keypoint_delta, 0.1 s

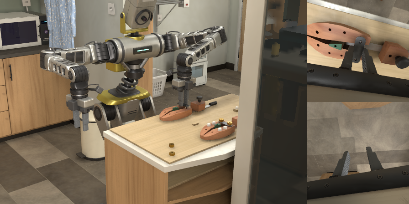R -275 611 1458, 0 100 0, 75 0 -66, 40. L 146 644 1829, 0 100 0, 77 0 63, 21. Base. Camera 712, 0 33 94, 100 -1 0

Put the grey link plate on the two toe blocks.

R500500500 L500507500485500488515500512 B500500500
